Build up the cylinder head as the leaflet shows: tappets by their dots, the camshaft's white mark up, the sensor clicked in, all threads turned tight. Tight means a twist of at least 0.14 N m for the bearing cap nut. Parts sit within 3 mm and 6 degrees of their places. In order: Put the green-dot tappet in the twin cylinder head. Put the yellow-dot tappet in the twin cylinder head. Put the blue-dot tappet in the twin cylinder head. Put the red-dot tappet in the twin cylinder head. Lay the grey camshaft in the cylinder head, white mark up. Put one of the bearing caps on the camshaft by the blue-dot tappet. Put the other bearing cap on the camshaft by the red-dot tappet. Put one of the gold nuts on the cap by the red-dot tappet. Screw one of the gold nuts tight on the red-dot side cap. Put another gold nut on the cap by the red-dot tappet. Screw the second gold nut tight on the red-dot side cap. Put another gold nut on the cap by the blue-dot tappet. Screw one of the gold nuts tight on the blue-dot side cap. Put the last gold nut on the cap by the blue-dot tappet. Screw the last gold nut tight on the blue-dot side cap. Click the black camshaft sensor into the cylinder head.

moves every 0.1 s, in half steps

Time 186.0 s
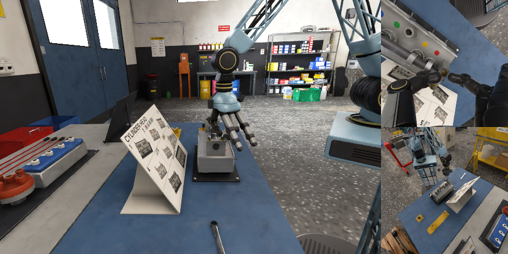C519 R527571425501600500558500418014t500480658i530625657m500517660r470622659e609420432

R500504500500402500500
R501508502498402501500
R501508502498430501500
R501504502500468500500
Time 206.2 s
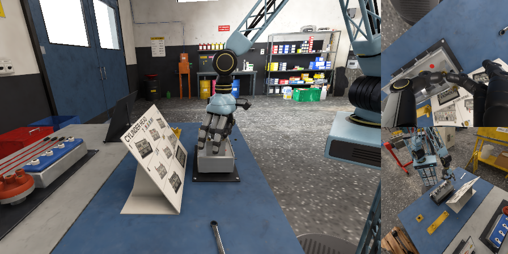C519 R527572425500600500432500427005t500484659i530595676m500513661r470595676e607420419

R500504500500588500500
R498504501500580500500
R500504500500550500500
R500504500500520500500
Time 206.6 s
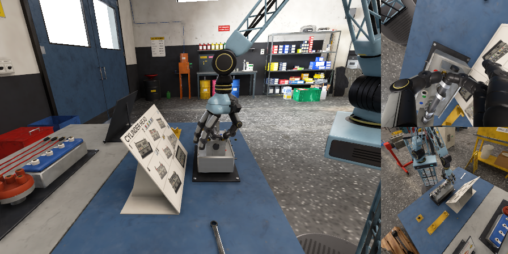C519 R527572425500600500405500470006t500483660i530595676m500513661r470595676e607421415

hold
R500504500500502500500
Rt500512493m500482489
Rt500503498m500494497
Rt500499500m500500501
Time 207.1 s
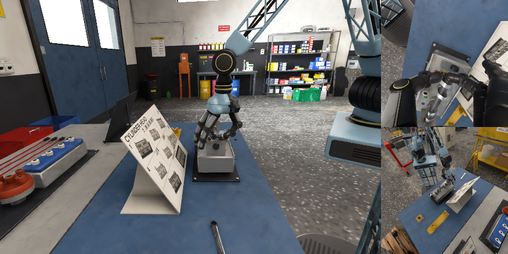C519 R527572425501600500404501471006t500483660i530595676m500513661r470595676e607421415

Rm500501500
Rt500499500m500502500
Rt500498500
Rt500496500m500504500
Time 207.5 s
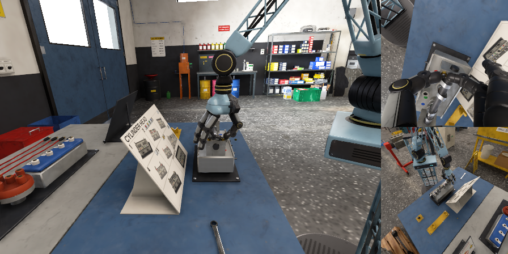C519 R527573425501600500404501472010t500482659i530595676m500514661r470595676e607421415

Rt500492500i500511494m500507500r500511495
Rt500491499i500520489m500508499r500520489
Rt500495499i500520488r500520488
Rt500499499i500518488r500516489
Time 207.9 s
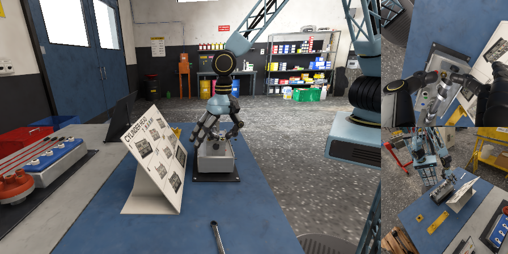C519 R527573425501600500404501472025t500474658i530614665m500522661r470614666e607421415

Ri500511491r500512491
Ri500508494r500508493
R501496502r500505496
R500494500i500503498
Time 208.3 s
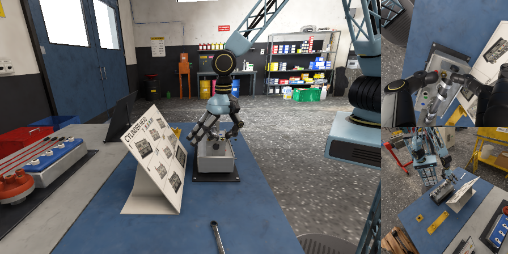C519 R527573425501600500404501472024t500475658i530624658m500523660r470622660e607421415

R500490500r500504496
R500490500r500503497
R501492502
R501496502r500503497
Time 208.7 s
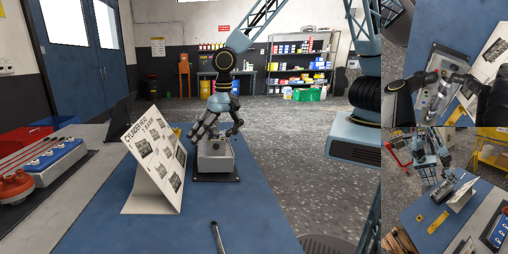C519 R527571425500600500404500472024t500475658i530623658m500523660r470622659e608420415

R500498500
hold
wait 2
R500494500
R501488502
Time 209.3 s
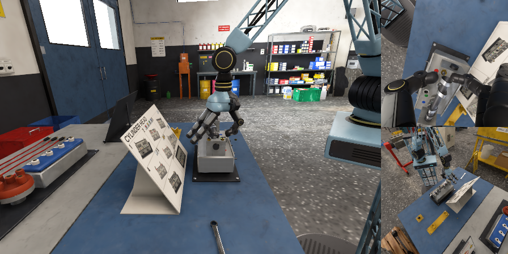C519 R527570425500600500404501472024t500475658i530623658m500523660r470622659e609420415

R504478512i500502498
R511472527
R522474556500504500500e527488514
R533482586500510500500e526488520
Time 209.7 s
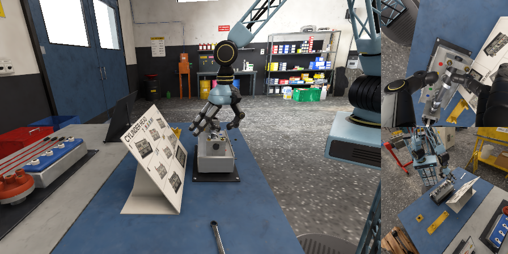C519 R530565433500600500404500474024t500475658i530623659m500523660r470622659e613418417

R542492610500522500500
R545496623500534500500
R550500629500542500500
R550500629500548500500
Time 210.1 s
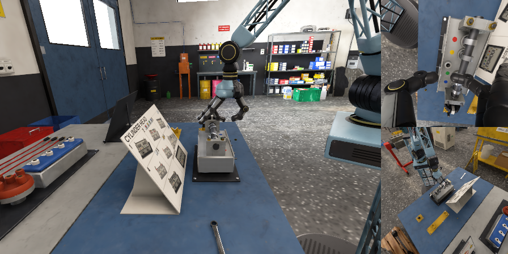C519 R539564458500600499400500498024t500475658i530623659m500523660r470622659e617416423

R549502628502552499500
R550500629502552499500
R550502629502552499500e485508530
R549502628502550499500e480512529
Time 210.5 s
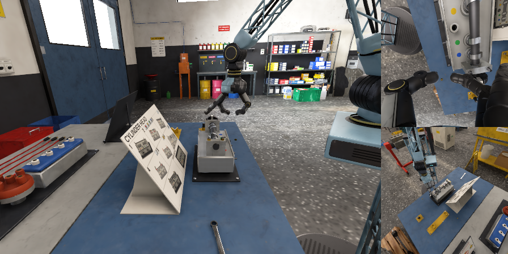C519 R549565484500600499406500534024t500475658i530623659m500523660r470622659e616417430

R544514619502546499500e471516534
R540528609502540499500e461522541
R536560592500528500500e446532548
R528586573500516500500
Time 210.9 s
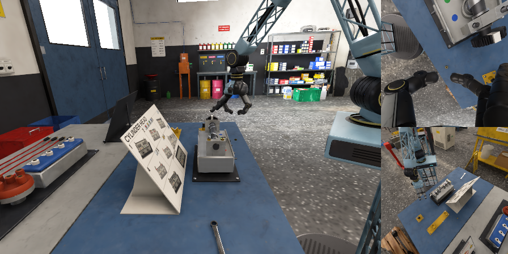C519 R557573505500600499418501557024t500475658i530623659m500523660r470622659e608421439

R521610558
R518618547503502500500
R516618539
R512606531
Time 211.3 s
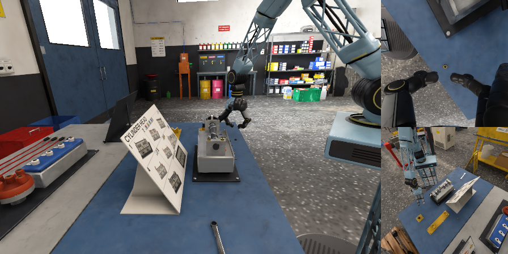C519 R560596514501600499419502559024t500475658i530623659m500523660r470622659e594433453

R508582522
R504556512
R503528503
R500512500
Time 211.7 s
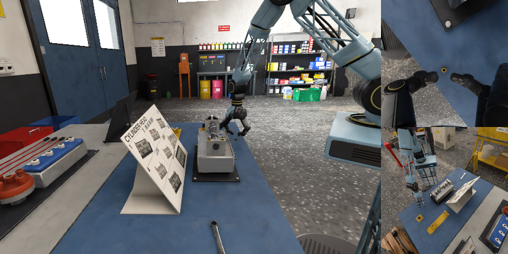C519 R561607517501600499419501558024t500475658i530623659m500523660r470622659e589440461

hold
hold
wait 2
R502506499500498500500
R503512500
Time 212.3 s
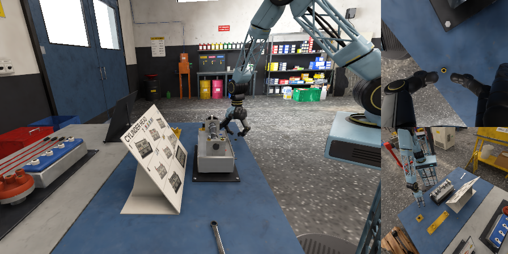C519 R561607517500600500418501558024t500475658i530623659m500523660r470622659e589440462

R501524502500498500500
R501530502500498500500
R501530502
R503524500
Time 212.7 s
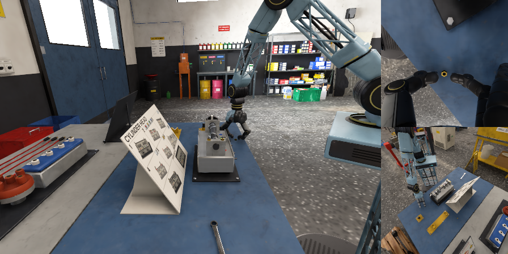C519 R561613517501600499418501557024t500475658i530623659m500523660r470622659e587443465

R500514500
hold
R500502500
hold
hold
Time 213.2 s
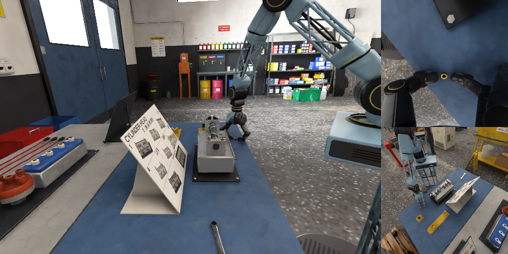C519 R561614517501600500418501557024t500475658i530623659m500523660r470622659e586444466

Rt500502500i500502498m500498500r500503497
Rt500505500m500495500
hold
Rt500504500m500495500r500503497
Rt500503500m500495500
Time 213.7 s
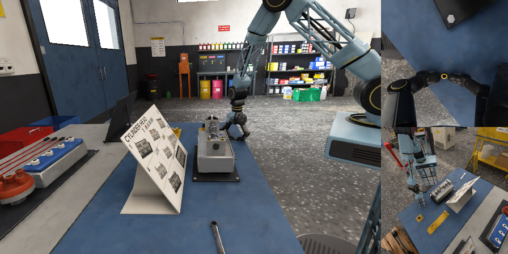C519 R562614517501600500418501557014t500480658i530622659m500517660r470621660e586444466

Rt500503500m500495500
Rt500503500m500495500
Rt500504500m500495500
Rt500499500m500499500
Rt500501499i500501499m500497498r500502498
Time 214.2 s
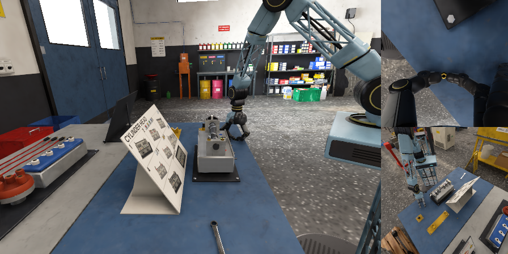C519 R562614517501600500418501557008t500482658i530622659m500513661r470621660e586444466

Rt500502498i500497503m500496497r500498502
R500498500i500494505r500495504
R500494500t500503498i500493506m500495498r500493505
R500486500t500503499i500493505m500496499r500493505
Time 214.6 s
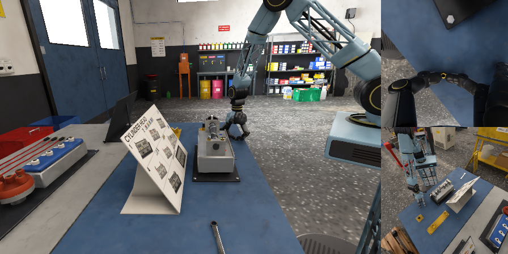C519 R561614517500600500418500557006t500482657i530617664m500512659r470616664e587444466

R500476500500496500500i500494504r500493505
R500454500500490500500i500497502r500492505e516474472
R500430500500482500500t500503499i500501499m500496498r500492505
R499404498500472500500
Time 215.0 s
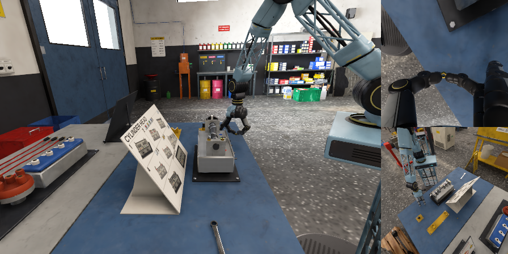C519 R561603517500600500413500549006t500483658i530607671m500512660r470607670e591439461

R500384500500464500500m500495498r500494503
R501372502500460500500
R501368502500458497500r500495502
R499372498500454497500
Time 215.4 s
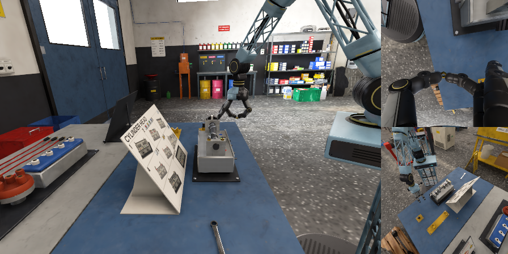C519 R561577517500600500403500522006t500482658i530606672m500511660r470601673e606426452

R491384495499446498500
R475410485499434498500e547472475
R460438476499420498500e525484483
R441468465499408498500
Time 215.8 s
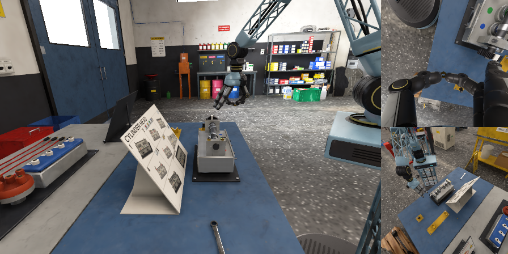C519 R556560513500600500404500473006t500482658i530606672m500511660r470600673e617419447

R433488459500398500500
R429498457500394500500
R427500454500392500500
R427500454500392500500
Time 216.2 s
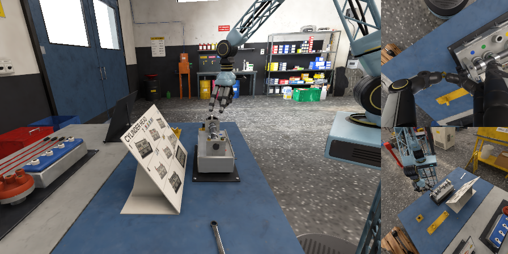C519 R541560504501600500449500414006t500482658i530606672m500511660r470600673e615420448

R428502455500392500500
R427500454498392501500
R430500454498392501500e477514513
R432506457500398500500
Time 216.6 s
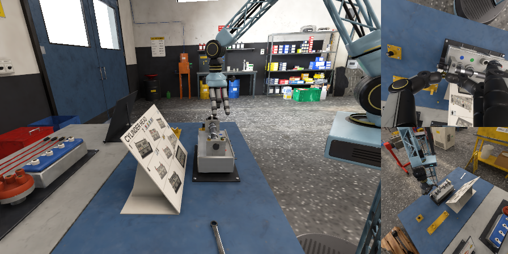C519 R527560495501600500523499403006t500482658i530606672m500511660r470600673e611423452

R437512461501408502500
R452524469498432501500
R471532483498454501500
R485532491501476502500
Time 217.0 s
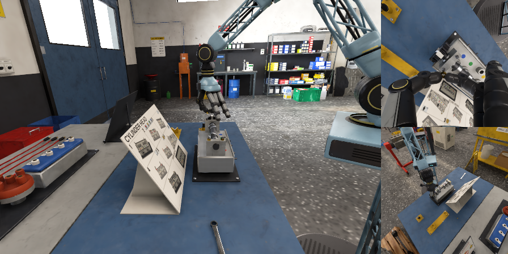C519 R518565489501600500563499423006t500482658i530606672m500511660r470600673e605427455

R493524495
R500514497
hold
hold
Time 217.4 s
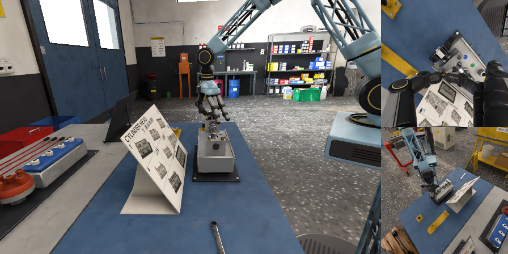C519 R518568489500600500564500423006t500482658i530606672m500511660r470600673e604428456

hold
R500504500
R498508501
R498512501
R498514501
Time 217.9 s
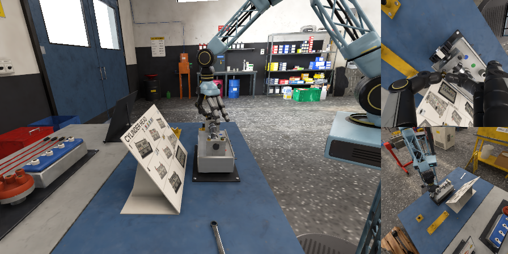C519 R517569489500600500564500423006t500482658i530606672m500511660r470600673e603428456

R501516502
R500514500
R500510500
R500506500
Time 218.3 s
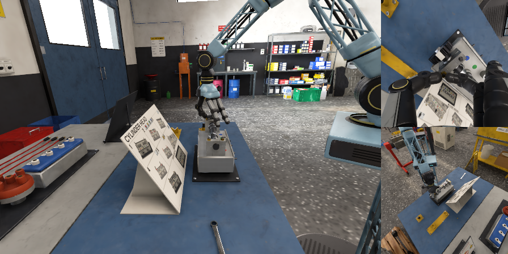C519 R518572489500600500564500423006t500483658i530606672m500512660r470600673e602429457

hold
hold
R498502501497540500500
R498504501498580501500
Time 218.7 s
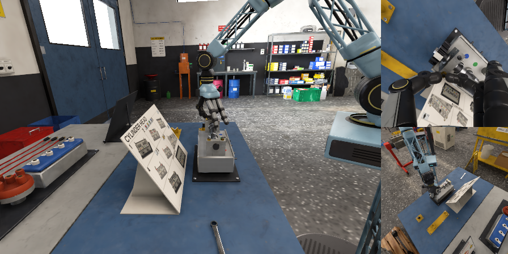C519 R517572489500600499550499413006t500483658i530606672m500512660r470600673e601429457

R498504501500600500500i500506496m500496498r500502499e480500462
R498502501500602500500r500503499
R498502501499602498500i500506496
R498502501500602500500r500502499
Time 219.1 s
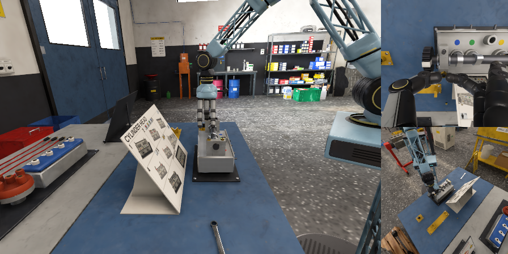C519 R517572489500600499481499402006t500483658i530611669m500512660r470603672e598429450

R498502501500602500500
R498502501500602500500e480504462
R500502503500600500500i500501499r500502499
R501502502500600500500
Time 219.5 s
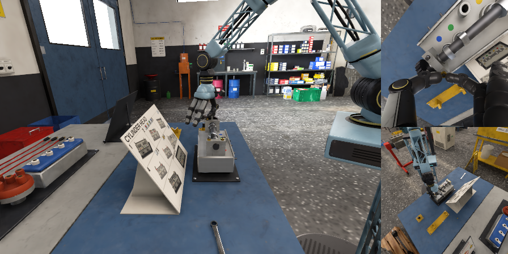C519 R517572489500600500421500439006t500483658i530611668m500512660r470604672e594430443

R501502502500602500500
R501502502499602498500
R501502502499600498500e477510462
R501502502500600500500
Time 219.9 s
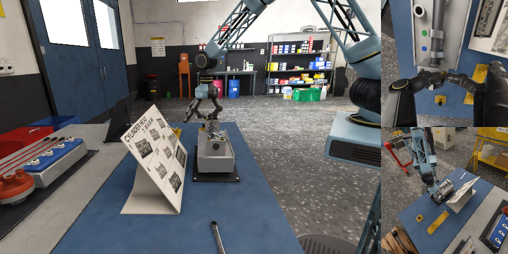C519 R517572490500600499400500506006t500483658i530609670m500512660r470605671e591431436

R501502502502600499500
R501502502500602500500
R501502502500602500500
R502502499500600500500e476516458
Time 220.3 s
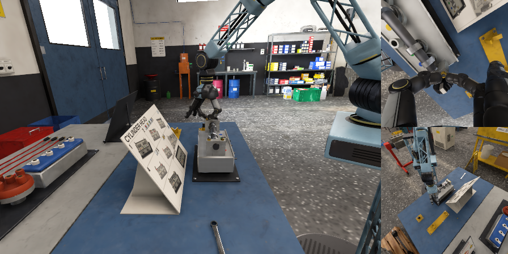C519 R517572490500600500429500571006t500483658i530609670m500512660r470605671e587433429

R502502499500600500500
R502502499500600500500
R502502499500600500500
R502502499499600498500e472524456
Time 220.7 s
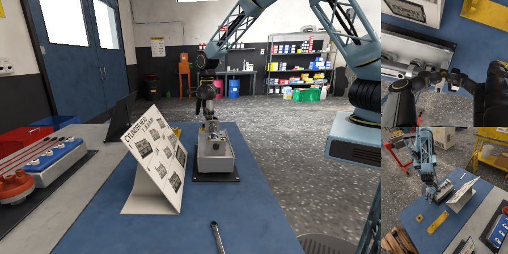C519 R518572490500600500493500600006t500483658i530609670m500512660r470605671e583437421

R502502499500600500500
R502502499500600500500
R502502499500600500500
R502502499499600498500
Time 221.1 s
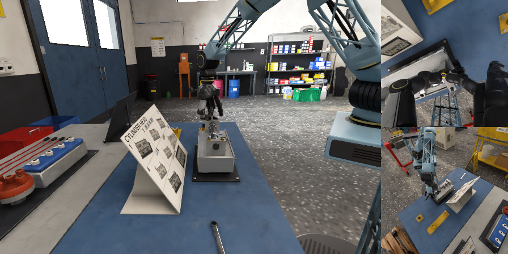C519 R518572490500600500560500580006t500483658i530609670m500512660r470605671e578441412

R500502497499600498500e469536453
R499502498502600499500
R499502498502598499500
R500500500500598500500
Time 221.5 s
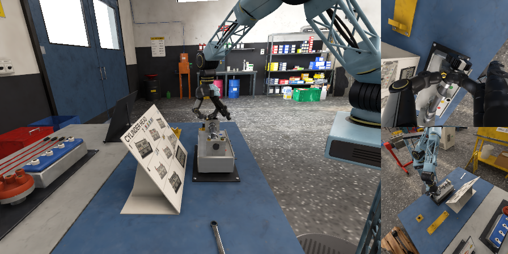C519 R518572490500600500598500522006t500483658i530609670m500512660r470605671e572449403

R500502500500596500500i500505496e473540463
R500502500500596500500
R499502498499596498500
R499502498499594498500e475544469
